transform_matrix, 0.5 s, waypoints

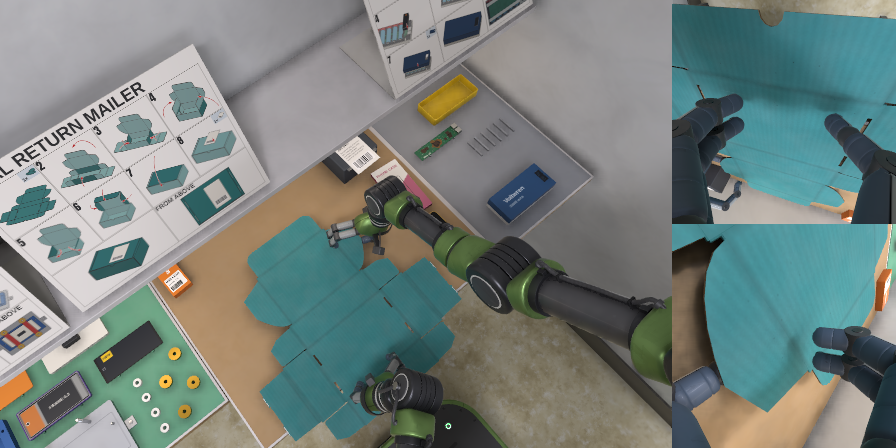R 670 -131 833, 30 64 -71, 29 64 71, 46, tips 0 -32 129, 12 31 130, -12 31 130. L 369 7 849, 36 -26 -89, 9 97 -25, 74, tips 0 46 146, 12 -44 147, -12 -44 147. Base. Camera 267 145 2052, 34 -23 -91, -62 -78 -4
right matrix: -0.909 0.291 0.298 0.670 0.416 0.642 0.644 -0.131 -0.004 0.709 -0.705 0.833; gripper: 0.046; thumb: 0.000 -0.032 0.129; index: 0.012 0.031 0.130; middle: -0.012 0.031 0.130
left matrix: -0.927 0.087 0.365 0.369 -0.012 0.965 -0.262 0.007 -0.375 -0.247 -0.894 0.849; gripper: 0.074; thumb: 0.000 0.046 0.146; index: 0.012 -0.044 0.147; middle: -0.012 -0.044 0.147
base: 0.000 0.000 0.000

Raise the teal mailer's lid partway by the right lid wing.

right matrix: -0.909 0.291 0.297 0.670 0.416 0.642 0.643 -0.132 -0.004 0.709 -0.705 0.833; thumb: 0.000 -0.032 0.130
left matrix: -0.812 0.049 0.582 0.450 -0.003 0.996 -0.087 0.035 -0.584 -0.072 -0.809 0.833; index: 0.012 -0.045 0.147; middle: -0.012 -0.045 0.147
